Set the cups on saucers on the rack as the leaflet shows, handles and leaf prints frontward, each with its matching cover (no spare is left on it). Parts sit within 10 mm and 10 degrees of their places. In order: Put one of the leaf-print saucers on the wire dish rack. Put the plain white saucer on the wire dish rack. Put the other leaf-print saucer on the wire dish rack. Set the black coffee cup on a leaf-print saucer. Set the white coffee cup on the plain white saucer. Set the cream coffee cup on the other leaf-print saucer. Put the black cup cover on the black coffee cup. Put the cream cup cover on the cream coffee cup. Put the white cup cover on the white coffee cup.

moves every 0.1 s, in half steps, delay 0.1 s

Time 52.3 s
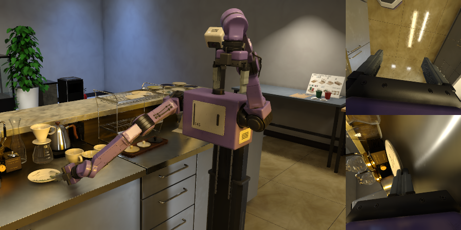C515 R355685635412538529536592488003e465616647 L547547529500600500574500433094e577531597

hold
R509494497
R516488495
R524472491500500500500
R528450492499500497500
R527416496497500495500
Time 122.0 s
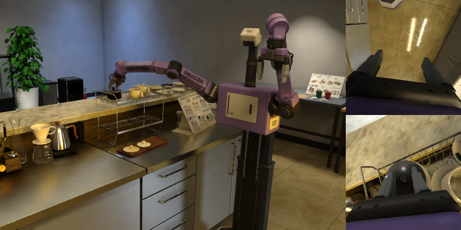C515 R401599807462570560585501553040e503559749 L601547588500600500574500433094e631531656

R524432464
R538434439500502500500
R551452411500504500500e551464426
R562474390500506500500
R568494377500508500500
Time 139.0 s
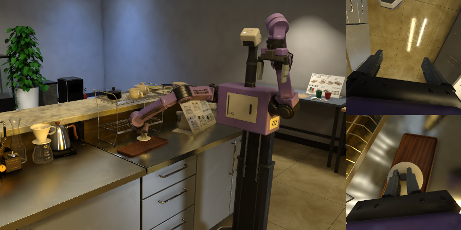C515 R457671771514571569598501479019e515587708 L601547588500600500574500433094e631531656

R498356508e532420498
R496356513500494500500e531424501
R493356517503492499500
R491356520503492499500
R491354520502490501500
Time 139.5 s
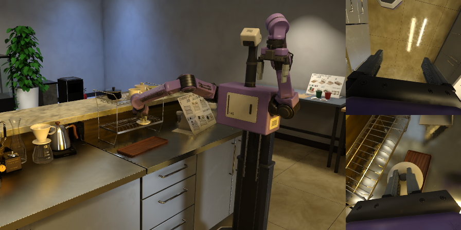C515 R456641773512571569598501482019e521572707 L601547588500600500574500433094e631531656

R491354520500490500500e530434518
R493356521500490500500e527440519
R491356522500492500500e524446522
R490358524502492501500
R488366532502490501500
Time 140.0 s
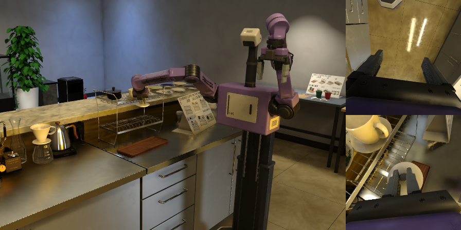C515 R454615777508571570599501488019e527559711 L601547588500600500574500433094e631531656

R483378541500490500500
R478396556500490500500
R472412569500490500500
R466430586502490501500e471476552
R460446601502490501500e460482559
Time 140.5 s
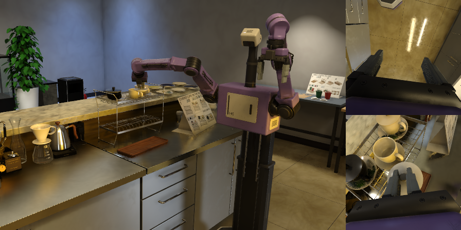C515 R450591787503571570600500495019e528549719 L601547588500600500574500433094e631531656

R455462616502490501500e451488568
R451476623500490500500e446492577
R451484621502490501500e450498579
R457490608501490503500e456500574
R467492584501492503500e467502559
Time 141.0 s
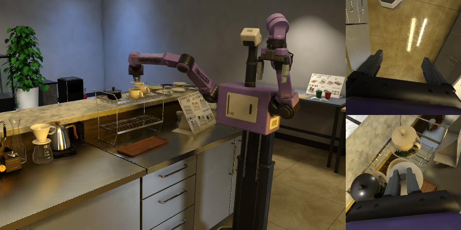C515 R441584809499571570600500501019e518547732 L601547588500600500574500433094e631531656

R477494558
hold
R496496513
R499498504
hold
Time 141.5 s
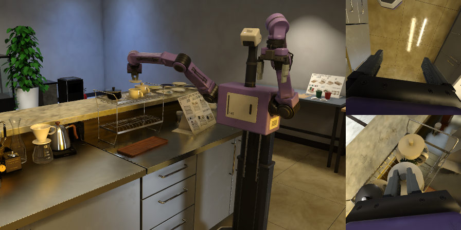C515 R437584818496571571600501504019e514547741 L601547588500600500574500433094e631531656

hold
R500524500
R500548500501500498500
R500564500
R500566500
R500556500
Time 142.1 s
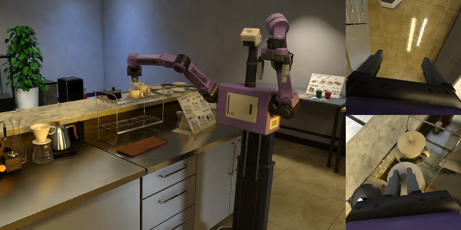C515 R437589819497571571600500504019e513548740 L601547588500600500574500433094e631531656

R502546501
R502532501
R503520499
R501510498
hold
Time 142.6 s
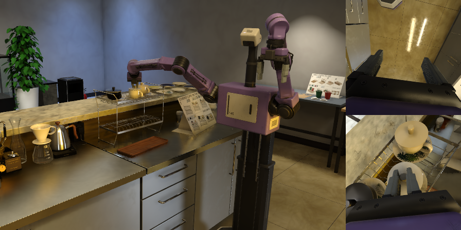C515 R437598819497571571600500504019e512551738 L601547588500600500574500433094e631531656

hold
hold
hold
R502500501500500500521
hold
hold
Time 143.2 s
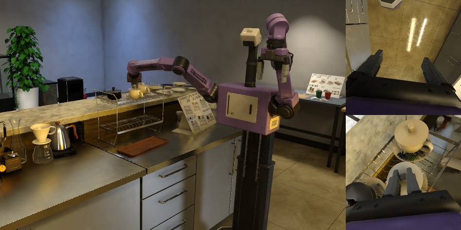C515 R437599819497571571600500504019e512551738 L601547588500600500574500433094e631531656

hold
R501494498
R501484496
R501464490
R500440479
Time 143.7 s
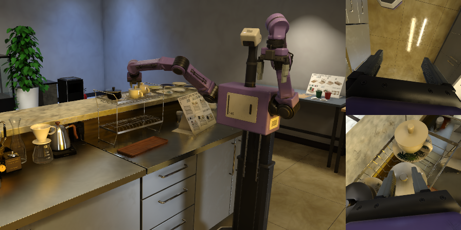C515 R437598818497571571600500504040e512551738 L601547588500600500574500433094e631531656

R502424454500500500505e521484488
R505418426e529484474
R506424395500500500511e534488460
R507434372e536492453
R507444366500500500508e534498452
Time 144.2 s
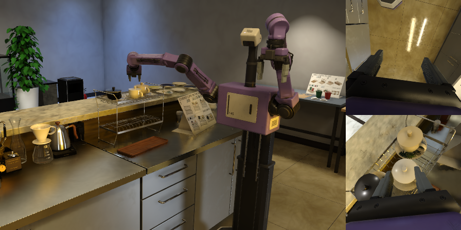C515 R438585809497571571600500504052e516548735 L601547588500600500574500433094e631531656

R507454372e528500457
R507464393e521502467
R504474422e514502477
R503486451
R500494475
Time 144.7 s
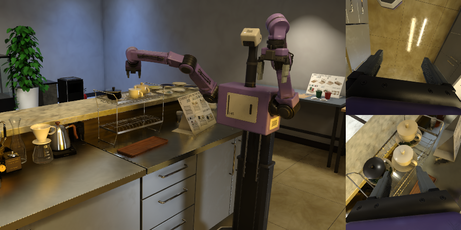C515 R439575785496570571600501505060e522547727 L601547588500600500574500433094e631531656

R501498490
hold
hold
hold
hold
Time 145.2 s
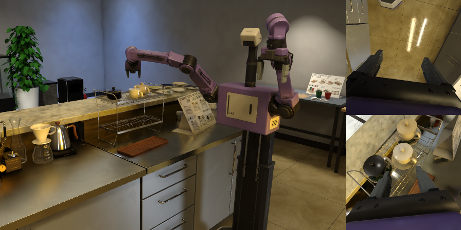C515 R439575782497571571600500504060e522547726 L601547588500600500574500433094e631531656

hold
hold
hold
hold
hold
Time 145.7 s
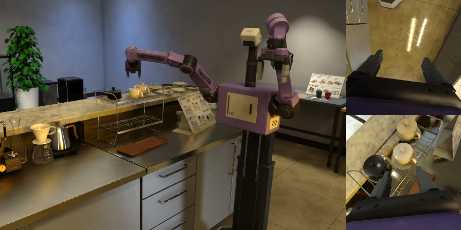C515 R439575782497571571600500504060e522547726 L601547588500600500574500433094e631531656

done
